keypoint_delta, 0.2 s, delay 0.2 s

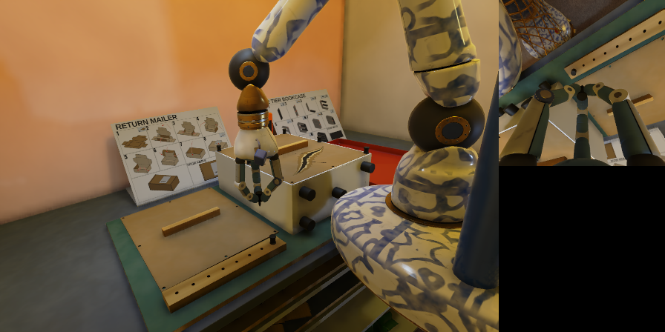R 2 267 526, 1 100 0, -90 1 43, 7, tips 0 -11 146, 9 6 145, -10 7 146. Base. Camera 434, -3 35 93, 100 7 0

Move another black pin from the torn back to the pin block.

R498584496490501504502500498t500515492i485491491m517489488 B500500500
